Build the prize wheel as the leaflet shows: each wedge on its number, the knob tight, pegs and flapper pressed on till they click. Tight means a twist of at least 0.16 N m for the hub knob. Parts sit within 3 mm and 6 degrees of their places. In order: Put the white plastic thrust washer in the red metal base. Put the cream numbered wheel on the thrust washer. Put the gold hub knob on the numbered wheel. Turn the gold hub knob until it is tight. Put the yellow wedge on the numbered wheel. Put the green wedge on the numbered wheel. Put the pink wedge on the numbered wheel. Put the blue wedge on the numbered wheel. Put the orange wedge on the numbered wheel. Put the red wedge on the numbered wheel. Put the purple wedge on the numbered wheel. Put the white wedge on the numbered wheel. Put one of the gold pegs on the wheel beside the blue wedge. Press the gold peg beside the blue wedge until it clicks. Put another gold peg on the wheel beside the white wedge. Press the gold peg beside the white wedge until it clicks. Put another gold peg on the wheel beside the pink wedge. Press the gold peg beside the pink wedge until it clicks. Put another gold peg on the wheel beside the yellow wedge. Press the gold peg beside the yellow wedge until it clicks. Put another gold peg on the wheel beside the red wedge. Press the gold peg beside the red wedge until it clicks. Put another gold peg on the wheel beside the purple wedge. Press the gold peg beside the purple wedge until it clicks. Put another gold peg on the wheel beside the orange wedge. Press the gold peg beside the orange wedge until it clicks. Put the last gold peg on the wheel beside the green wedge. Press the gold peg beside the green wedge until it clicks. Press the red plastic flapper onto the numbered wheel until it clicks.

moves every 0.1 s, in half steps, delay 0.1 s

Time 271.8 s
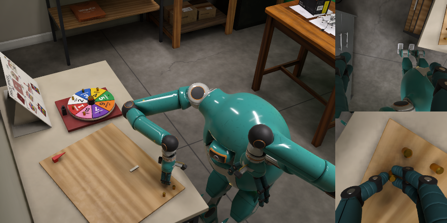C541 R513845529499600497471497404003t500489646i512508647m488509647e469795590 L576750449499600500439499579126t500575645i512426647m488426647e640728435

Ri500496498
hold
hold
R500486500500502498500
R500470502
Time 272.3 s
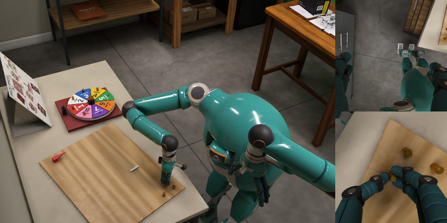C541 R513845529499600497471497404002t500489646i512508647m488509647e469795590 L576750449499600500439499579126t500575645i512426647m488426647e640728435

R495446510
R485426523500502500500
R467426552500506500500
R454440579500510500500
R458466576500510500500m500497498
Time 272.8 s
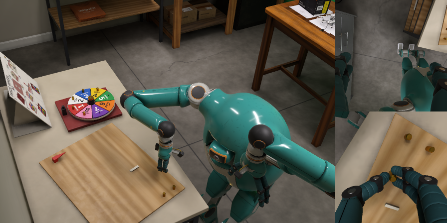C541 R507828539499600496466496406002t500490646i512508647m488509647e467782604 L576750449499600500439499579126t500575645i512426647m488426647e640728435

R467486558500508500500m500496498
R473496546502506500500m500497498
R472498544502506500500t500504499i500497499e520500565
R473498548500506500500e525548561
R467500558500508502500e532562566
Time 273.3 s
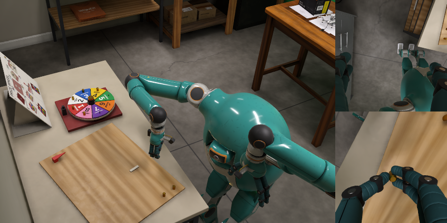C541 R499825553499600496460496408002t500490646i512508647m488509646e473781624 L576750449499600500439499579126t500575645i512426647m488426647e640727435

R465502562502510502500e536522576
R463500562502510502500t500505498i500496499e543470586
R467498558500510500500t500504498i500497499e549442583
R471500554500510500500e550436575
R471500548500508502500e545460560
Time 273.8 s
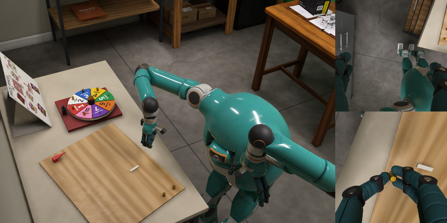C541 R490826569498600496452496412002t500490646i512508647m488509646e485774645 L576750449499600500439499579126t500575645i512426647m488426647e640727435

R473500546500506502500e539506546
R471502552500508500500e541542548
R460500570500512500500e553568553
R449498589500514502500i500496498
R444502603502516500500t500505498i500495498e571542556
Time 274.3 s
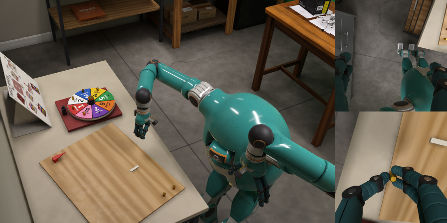C541 R481825583497600496446495416002t500490646i512508647m488509646e494782656 L576750449499600500439499579126t500575645i512426647m488426647e640727435

R438500610502518500500e575496560
R436500612502518502500e571468554
R436500612502518502500e558470541
R436500612502518502500e544482528
R434500610500518502500e533492516
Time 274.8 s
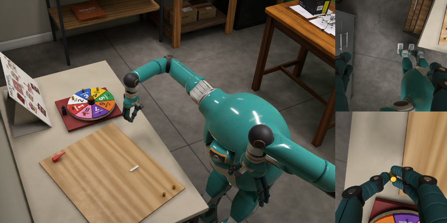C541 R465826613497600496433495426001t500490645i512507647m488509646e513783670 L576750449499600500439499579126t500575645i512426647m488426647e640728435

R434500610500518502500
R436502610500518502500
R436502610500516502500
R436502610502516502500
R434500608502518502500
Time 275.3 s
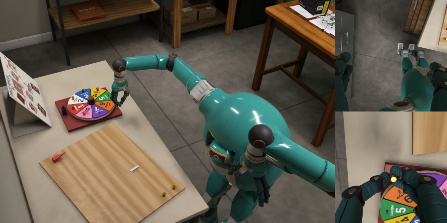C541 R446826646495600496421494439001t500490645i512507647m488509646e518782672 L576750449499600500439499579126t500575645i512426647m488426647e640727435

R436500608500516502500
R441502597500514500500
R449502585500510500500
R461504558502508502500
R476510533
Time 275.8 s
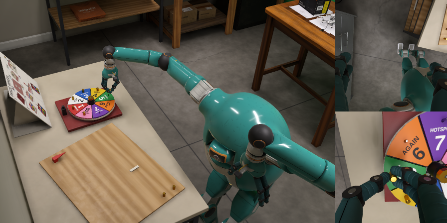C541 R432826670495600496414493449001t500490645i512507647m488509646e509778668 L576750449499600500439499579126t500575645i512426647m488426647e640727435

R489508515502502502500t500503499i500498499
hold
R498500498
R498500498
hold
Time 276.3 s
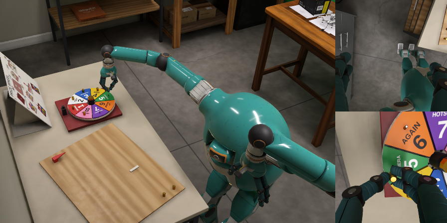C541 R430827672494600496414493450001t500490646i512507647m488509646e508778667 L576750449499600500439499579126t500575645i512426647m488426647e640727435

R498504498
R496510496
R496518496498500500500e494500498
R498522498
R498524500
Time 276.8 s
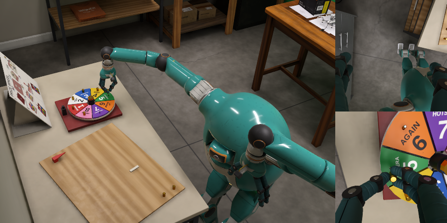C541 R429830671494600496414493450001t500490646i512507647m488509646e507778666 L576750449499600500439499579126t500575645i512426647m488426647e640727435

R500524500500498500500
R500522500
R500520500
Ri500499500
Rt500504499m500496499
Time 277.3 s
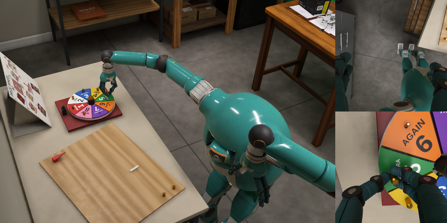C541 R429835671494600496414493449000t500490645i512506646m488509646e507780666 L576750449499600500439499579126t500575645i512426647m488426647e640727435

R500506500
hold
hold
R500500500498500504500
R500492500499500510500
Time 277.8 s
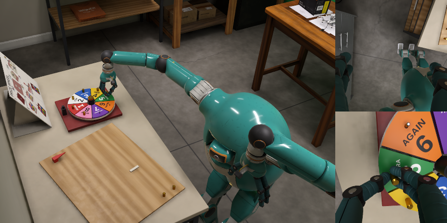C541 R429835671494600496414492449000t500491645i512506646m488509646e507781666 L576750449499600500439499579126t500575645i512426647m488426647e640727435

R500482500499502516500
R502474500499502522500
R502478506499500520500t500503499i500501500
R503486514499500518500i500501500
R501494512i500499500
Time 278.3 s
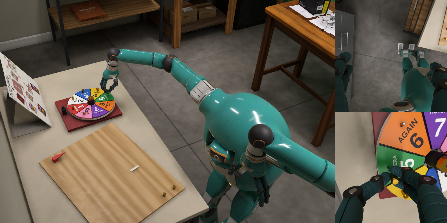C541 R429830672478597495416478450000t500491646i512507647m488509647e515783671 L576750449499600500439499579126t500575645i512426647m488426647e640727435

R500498506500500504500i500499500
hold
R500500500
hold
R502504496500500496500
R504508492502500492500
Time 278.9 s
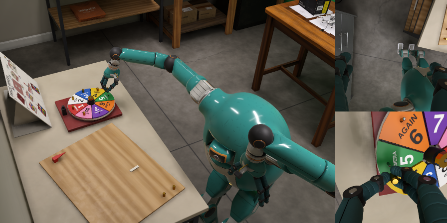C541 R429830673476597495417476450000t500491646i512507647m488509647e518784672 L576750449499600500439499579126t500575645i512426647m488426647e640727435

R504512492501500490500
R502516494501500490500
R500520496502500492500
R500522498
R500520500500500498500
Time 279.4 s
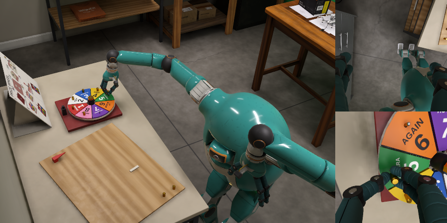C541 R430834671483598496415483449000t500491646i512507647m488509647e514784671 L576750449499600500439499579126t500575645i512426647m488426647e640727435

R500518500
R500514500
Rt500503498
Rt500504498m500495498
Rm500495498
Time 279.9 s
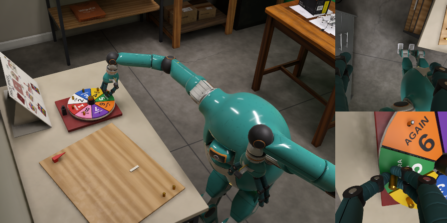C541 R430836671483599496415484450000t500491645i512506647m488509647e514785670 L576750449499600500439499579126t500575645i512426647m488426647e640727435

hold
R500494500i500497499m500497499
R500484500
R500474500500502502500t500502499i500498499m500498499
R498466500
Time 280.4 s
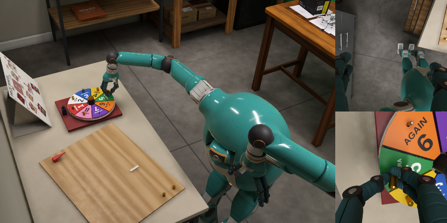C541 R430833671483598496415483450000t500491645i512505646m488509647e515784671 L576750449499600500439499579126t500575645i512426647m488426647e640727435

R498472506
R497482512
R497492510
hold
hold
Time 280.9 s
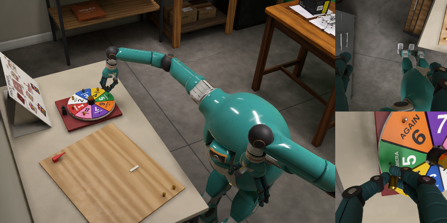C541 R429829673482598496415483450000t500491645i512505646m488509646e514782670 L576750449499600500439499579126t500575645i512426647m488426647e640727435

R500492500
R500484498
R501478484500498502500
R502476464502496502500e506484504
R505484440506494502500e504488504
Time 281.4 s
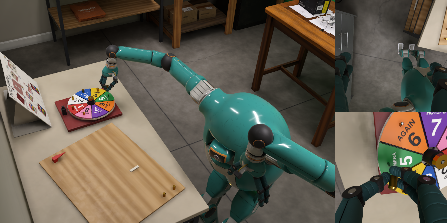C541 R429825671482598496416482449000t500491645i512505646m488509646e514781670 L576750449499600500439499579126t500575645i512426647m488426647e640727435

R506494420508492502500
R505502414510490501500
R505504412512488501500
R507502409512488501500
R507502409512488501500
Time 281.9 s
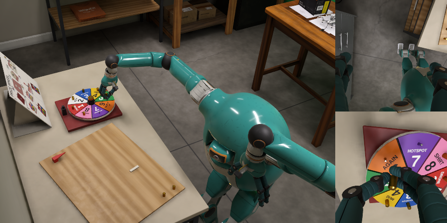C541 R431825649480598504421486441000t500491645i512505646m488509646e513779670 L576750449499600500439499579126t500575645i512426647m488426647e640727435

R507502409512488499500
R505502410512488499500e467462478
R505504412514488499500
R507504411514486499500
R507502409512486499500
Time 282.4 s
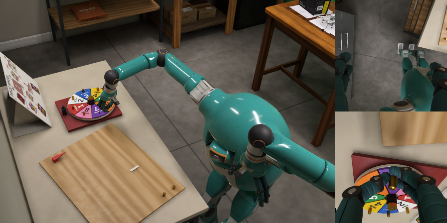C541 R433825623479596516429496430000t500491645i512505646m488509646e502767662 L576750449499600500439499579126t500575645i512426647m488426647e640728435

R507502409512488499500
R507502409512488499500
R505504410512488499500t500503499m500497499
R505512412514488497500t500504499e458410390
R505522416514488497500
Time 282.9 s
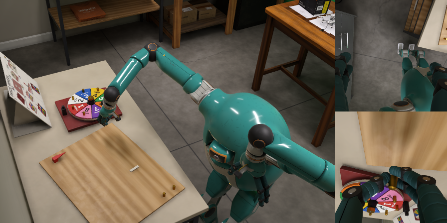C541 R435827601477594525436505423000t500491645i512505646m488509646e492749646 L576750449499600500439499579126t500575645i512426647m488426647e640727435

R506542428512490497500m500496499
R503556446508492498500i500498499
R502562470504494498500
R501556488502496500500
R500540498
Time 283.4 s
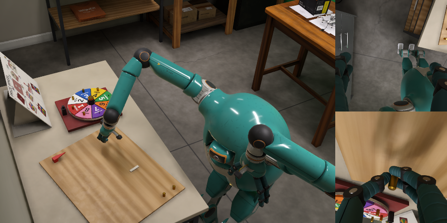C541 R436841587478592532442514420000t500492645i512505646m488509647e482740616 L576750449499600500439499579126t500575645i512426647m488426647e640728435

R500524500500498500500
R500512502t500502499i500499500m500497499
hold
hold
hold
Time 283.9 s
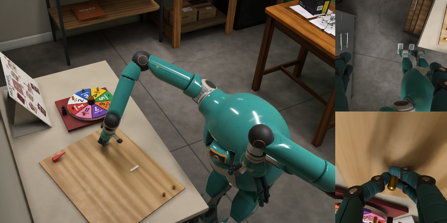C541 R436844587477592532443514419000t500492645i512504646m488508647e481741615 L576750449499600500439499579126t500575645i512426647m488426647e640728435

R500502498514500503500e492506472
R500506496526500505500e487512451
R500506494520500503500
hold
hold
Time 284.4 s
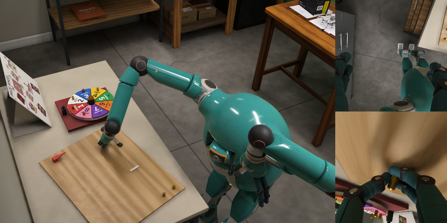C541 R436845586475587543442523421000t500493645i512504646m488506646e479743608 L576750449499600500439499579126t500575645i512426647m488426647e640728435

hold
hold
R500500500t500498500i500502500m500502500
hold
Rt500497500
Rt500497500i500502500m500502500
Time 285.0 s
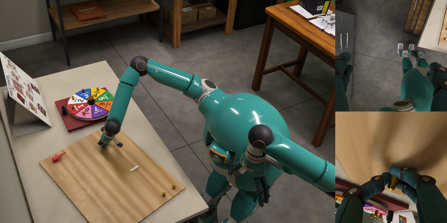C541 R436845587475587543442523421000t500492645i512505646m488508646e479743607 L576750449499600500439499579126t500575645i512426647m488426647e640728435

Rt500497501m500502500
Rt500496501m500502500
Ri500502500m500503501
hold
Rm500503501
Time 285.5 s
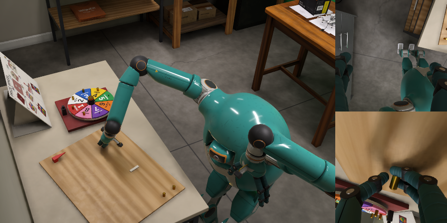C541 R436845587475587543442523421004t500487645i512506645m488510646e479743607 L576750449499600500439499579126t500575645i512426647m488426647e640728435

Ri500502500m500502500
Ri500502500
Ri500503501
Ri500504501
Rt500502501
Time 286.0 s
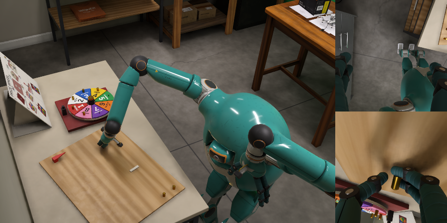C541 R436845587475587543442523421007t500486646i512508645m488513647e479743607 L576750449499600500439499579126t500575645i512426647m488426647e640728435

hold
Rt500502500i500504501
Rt500503499
Rt500503499
hold
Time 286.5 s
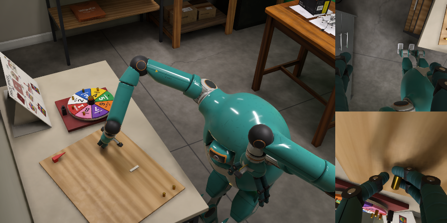C541 R436845587475587543442523421006t500489646i512509645m488513647e479743607 L576750449499600500439499579126t500575645i512426647m488426647e640728435

Ri500504502
hold
hold
R500502500
hold
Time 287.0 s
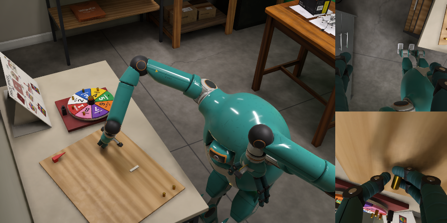C541 R436845587475587543442523421004t500491645i512510645m488513647e479743607 L576750449499600500439499579126t500575645i512426647m488426647e640728435

hold
hold
R498502498498500502500
R496502494496500504500
R493502490494500504500
